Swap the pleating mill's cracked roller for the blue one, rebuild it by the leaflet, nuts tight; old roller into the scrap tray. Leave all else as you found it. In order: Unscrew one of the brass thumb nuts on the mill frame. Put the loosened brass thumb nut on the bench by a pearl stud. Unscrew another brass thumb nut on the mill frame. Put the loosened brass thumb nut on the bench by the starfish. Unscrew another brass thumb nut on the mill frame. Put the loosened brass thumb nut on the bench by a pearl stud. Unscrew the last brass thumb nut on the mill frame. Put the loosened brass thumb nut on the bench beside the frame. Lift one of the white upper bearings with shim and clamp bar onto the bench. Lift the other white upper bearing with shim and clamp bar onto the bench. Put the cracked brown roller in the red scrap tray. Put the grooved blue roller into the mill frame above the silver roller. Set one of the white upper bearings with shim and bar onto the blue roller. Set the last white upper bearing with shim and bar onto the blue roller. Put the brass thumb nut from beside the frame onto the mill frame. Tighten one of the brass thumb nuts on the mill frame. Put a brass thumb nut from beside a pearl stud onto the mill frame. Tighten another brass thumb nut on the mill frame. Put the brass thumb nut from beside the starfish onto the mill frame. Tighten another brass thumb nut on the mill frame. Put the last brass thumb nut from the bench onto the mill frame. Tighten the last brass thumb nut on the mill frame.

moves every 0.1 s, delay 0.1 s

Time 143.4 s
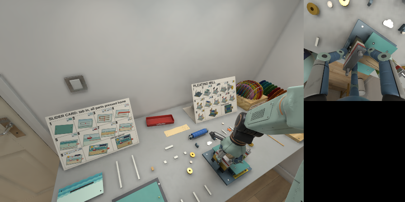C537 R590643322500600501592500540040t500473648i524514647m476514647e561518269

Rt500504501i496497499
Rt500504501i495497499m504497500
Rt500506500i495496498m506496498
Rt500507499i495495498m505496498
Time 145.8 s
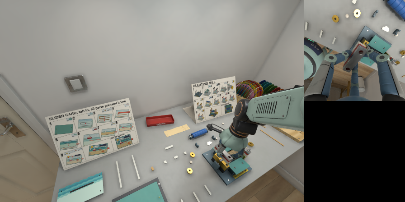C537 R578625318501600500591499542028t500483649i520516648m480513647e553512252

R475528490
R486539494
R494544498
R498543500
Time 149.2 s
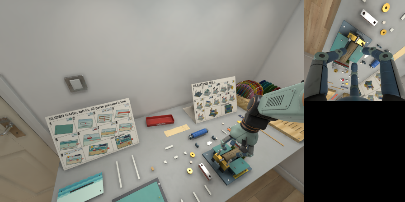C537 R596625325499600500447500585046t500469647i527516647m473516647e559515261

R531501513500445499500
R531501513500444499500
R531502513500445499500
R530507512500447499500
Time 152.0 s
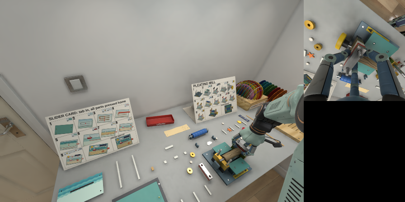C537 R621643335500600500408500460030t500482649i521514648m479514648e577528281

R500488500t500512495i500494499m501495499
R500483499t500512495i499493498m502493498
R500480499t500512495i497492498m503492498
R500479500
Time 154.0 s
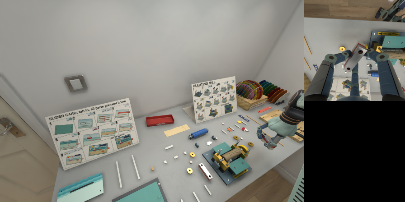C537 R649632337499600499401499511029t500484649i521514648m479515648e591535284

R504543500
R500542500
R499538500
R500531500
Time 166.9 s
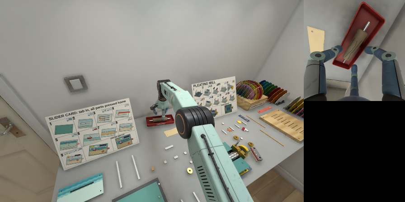C537 R519647406499600505483494598066t500456648i534520647m466519647e537571318

R543496479499495500500
R545499478498494499500
R545500478498495499500t500501500
R546500478499495499500
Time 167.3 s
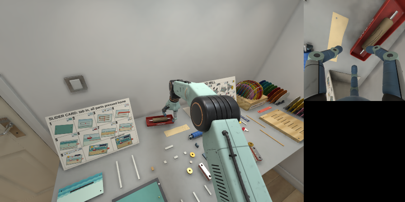C537 R537644397499600504476496597066t500458647i536521646m465520647e546555312

R545500478499495499500
R546500478498495499500
R546501478498495500500
R545501478498494500500
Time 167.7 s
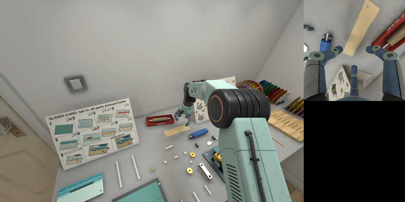C537 R557645387499600502469497595066t500459647i536521646m465520647e554547306

R544502479498495499500
R538506481499496499500
R529511486
R516515492499499499500
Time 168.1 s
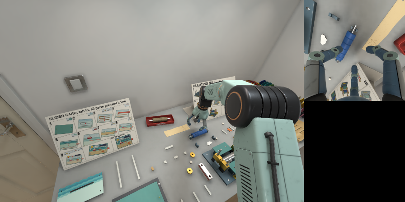C537 R576646378499600501462499592066t500459647i536521646m465520647e562542302

R506515498
R501509500
hold
hold
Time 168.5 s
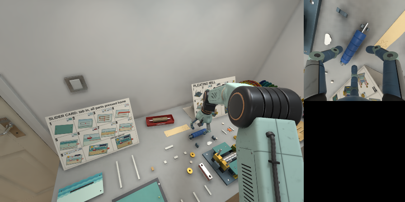C537 R580651376500600500461500592066t500459647i536521646m465520647e564544303

hold
R499505501t500505500i496498500m504498500
R498510501
R499514500t500501500i499499500m502499500
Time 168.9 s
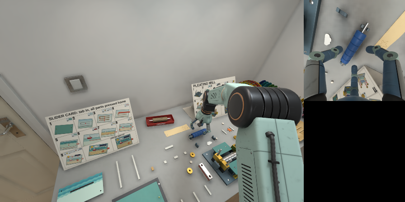C537 R580652376500600500461500592064t500460647i535520647m465520647e564544304

R500515499t500505499i494496499m506496499
R500513498t500501500i500499500m501499500
R500511498t500505499i495497499m506497499
Rt500499500i501501500m499501500
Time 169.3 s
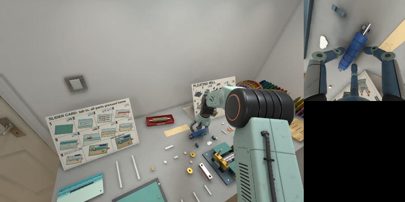C537 R580658376500600500461500592054t500465646i530517646m470517646e564547305

R500502500
hold
hold
Rt500505501i497498501m503498501
Rt500503502
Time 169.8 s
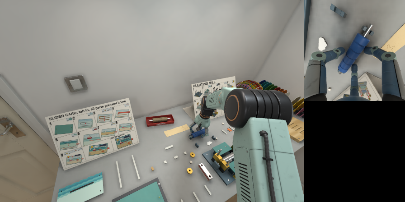C537 R580660375500600500461500592055t500464646i531518646m470518646e564547306

Rt500504502m504498501
Rt500504502i496498500m505497500
Rt500504501i495497500m505497499
Rt500506500
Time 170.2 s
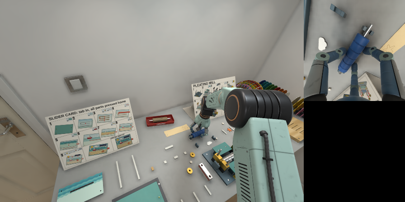C537 R580660375500600500461500592046t500469649i528516647m474516647e564547306

Rt500507500i496498500m505496499
Ri495497499m506495498
Rt500509499i494495498m505494498
Ri494494498m505494498
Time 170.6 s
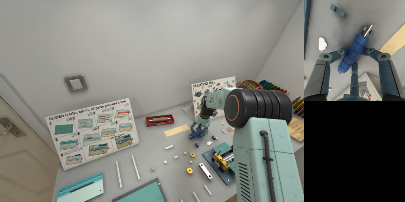C537 R580660375500600500461500592040t500471650i524515647m477515647e564547306

Ri496494498m504493498
Ri497494498m503492498
R500499500
R500493500
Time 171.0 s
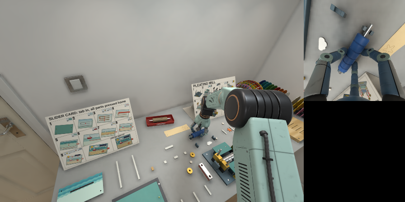C537 R580660375500600500461500592038t500471651i522514647m478514647e564547306

R500485500
R500475500
R500467499
R500459500
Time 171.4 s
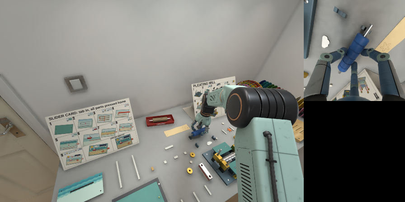C537 R580652375500600500461500592038t500470651i522513647m477513647e564543302

R501455499
R503454495
R506458490
R512467479
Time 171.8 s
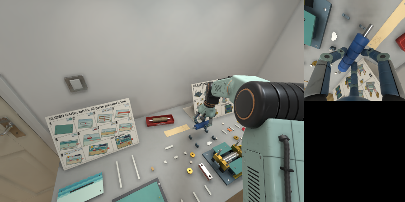C537 R581633374500600500461500592038t500470651i522513647m477513647e563535295

R517478469
R520489463
R522496460
R523499459
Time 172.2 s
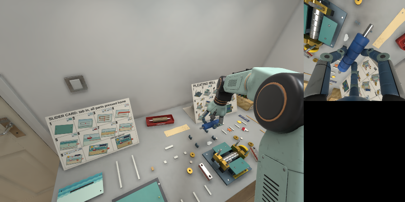C537 R588625361500600501461499592038t500470651i522513647m477513647e564526283

R523500459
R522500459
R522501460
R521508462
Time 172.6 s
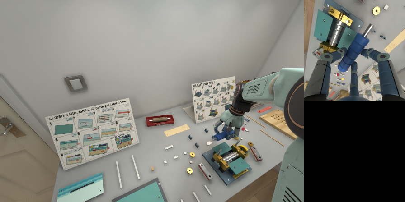C537 R597625345500600501461499592038t500470651i522513647m477513647e564521275

R518516468
R511522480
R505524491
R502522497
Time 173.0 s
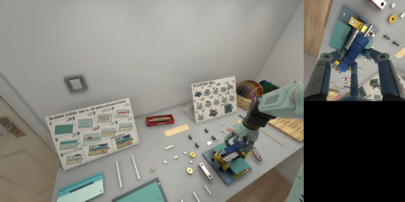C537 R604632332499600501461499592038t500470651i522513647m477513647e565519271

R501517499
R500509500
hold
hold
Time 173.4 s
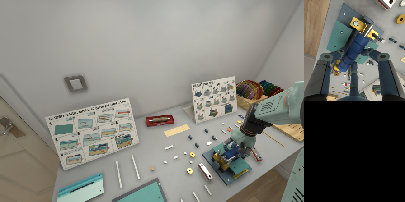C537 R604639331500600500461500592038t500470651i522513647m477513647e567521274

R499501500500499500500
R499503500500498500500
R499508500
R499512500
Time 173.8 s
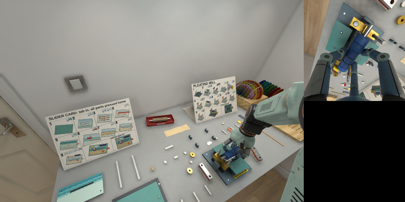C537 R604640331500600500459500591038t500470651i522513647m477513647e568522275

R499514500
R500512500
R500507500
hold
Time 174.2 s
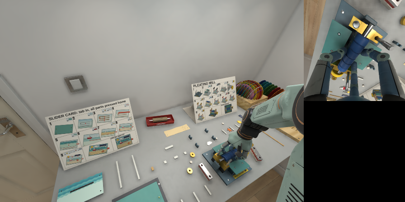C537 R604646331500600500459500591038t500470651i522513646m477512647e569523278

hold
R500501500t500507498i501500500m500501500
R500500500t500502499
R500494500t500499500i501500500m499500500
R500485500t500496500i503501500m497500500
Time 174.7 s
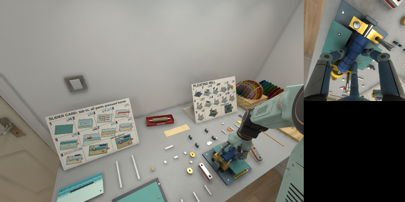C537 R604646331500600500459500591040t500470651i522514647m477514647e569524278

R500475500t500495500i504502500m495501500
R502469500500499500500t500487497i511506500m489507500
R509466501500494500500t500493496i508504500m493505500
R518465503500488500500t500499497i504502500m497503500
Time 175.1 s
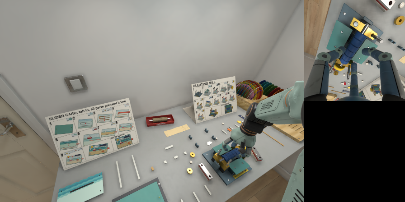C537 R604636331500600500459500591051t500463651i527516647m472515647e567520273

R530475504499480500500t500504498
R541486506499473500500
R548495508500470500500t500502499
R550499508500469499500
